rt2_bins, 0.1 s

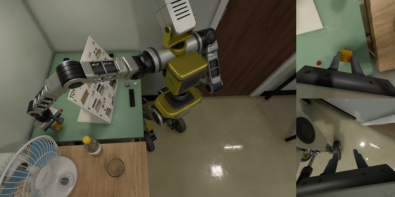R 85 -271 453, 0 0 -100, 18 -98 0, 48. L 106 687 794, 0 1 -100, -49 87 0, 30. Base. Camera -423 468 1677, 42 -30 -86, -52 -85 4

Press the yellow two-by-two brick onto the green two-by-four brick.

0 128 128 128 128 128 128 145 135 125 138 127 128 121 253 128 128 128
